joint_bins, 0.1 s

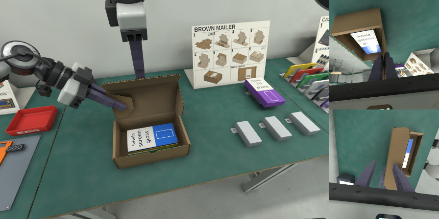R joints 117 5 -98 70 -70 90 -30, 513 11 293, 15 1 -99, -99 -6 -15, 53. L joints 99 48 -107 93 -46 50 -61, 506 86 164, 4 -70 -71, 100 5 1, 9. Torso joints 350. Base. Camera 147 -11 518, 67 -9 -74, -13 -99 0

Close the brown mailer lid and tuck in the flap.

124 127 127 126 131 130 128 109 128 128 128 128 128 128 128 0 128 128 128 128
